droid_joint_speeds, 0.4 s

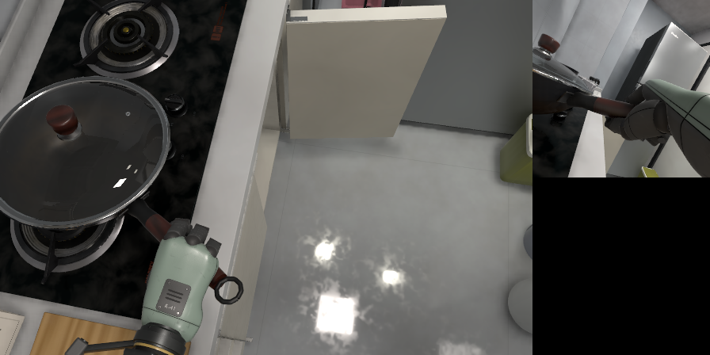R joints -42 65 84 -80 -102 43, 709 254 940, 51 -35 -78, 46 -66 60, 0, tips 48 64 138, 28 52 138, 7 38 93, -11 39 72. Torso joints 195. Base. Camera 489 198 1615, 34 -12 -93, -49 -87 -6

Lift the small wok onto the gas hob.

[-0.06, 0.07, -0.08, 0.34, 0.20, -0.06, 1.00, 0.000, 0.000, 0.000, 0.000, 0.000, 0.000, 0.000, 0.000, 0.000, -0.003, 0.004, 0.006, 0.000, 0.000, 0.000, 0.000]
